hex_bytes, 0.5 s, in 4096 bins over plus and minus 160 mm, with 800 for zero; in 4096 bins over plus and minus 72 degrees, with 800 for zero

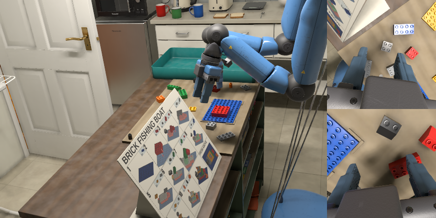R 146 721 1583, 0 100 -1, -57 0 82, 78. L 65 599 1208, -33 94 -13, -40 -1 91, 46. Base. Camera 1657, -5 46 88, 99 11 0

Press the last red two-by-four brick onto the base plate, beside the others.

66B9EC91580D8016692CD6AA947D1A7A966A7CF833800800800
